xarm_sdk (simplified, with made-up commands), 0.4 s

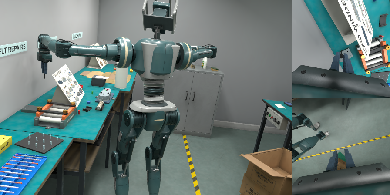R 339 -299 245, 0 0 -100, 87 -50 0, 22. L 365 619 235, 0 0 -100, -90 -43 0, 12. Base. Camera -1367 730 644, 85 -43 -30, -42 -90 12
right.set_servo_cartesian([339.0, -299.3, 244.8, 179.9, 0.0, 60.2])
right.set_gripper_position(169)
left.set_servo_cartesian([365.4, 618.6, 235.0, -179.8, 0.0, -64.3])
left.set_gripper_position(94)
base.move(0.0, 0.0, 0.0)

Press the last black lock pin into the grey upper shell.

right.set_servo_cartesian([339.4, -299.0, 244.6, 179.9, 0.0, 60.2])
left.set_servo_cartesian([411.6, 554.2, 293.6, -179.8, 0.1, -62.9])
left.set_gripper_position(58)
base.move(0.1, -0.1, 0.0)
